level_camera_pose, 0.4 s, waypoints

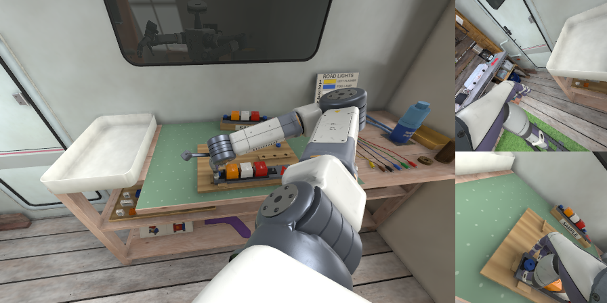R -47 496 489, 0 100 1, -13 -1 99, 22, tips 15 22 125, 15 73 125, 6 45 73, -10 41 64, -22 40 59. L -493 295 210, 0 100 0, 86 0 -52, 96, tips 15 12 123, 21 -106 124, 4 -106 125, -13 -107 122, -28 -104 102. Base. Head -59 39. Camera 553, 0 63 78, 100 0 0
R488624372500600501487499599022t500500500i500500500m500500500r500500500l500500500 L377574303500600500586500448096t500500500i500500500m500500500r500500500l500500500 B500500500 E500500

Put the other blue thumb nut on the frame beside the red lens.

R491617375500600502488498599023t500499500m500499500
